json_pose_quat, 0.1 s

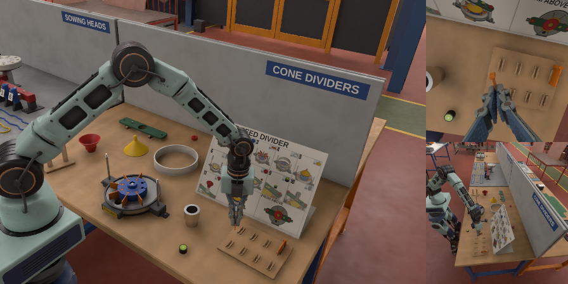R 456 -361 947, 2 -4 -100, 47 -88 4, 2. Base. Camera -275 -724 1714, 72 46 -52, 56 -83 5
{"arm": {"position": [0.456, -0.361, 0.947], "rotation": [0.022, 0.970, 0.241, 0.003], "gripper": 0.002}, "base": [0.000, 0.000, 0.000]}

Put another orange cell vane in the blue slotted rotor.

{"arm": {"position": [0.466, -0.314, 0.951], "rotation": [0.025, 0.948, 0.318, 0.002], "gripper": 0.000}}
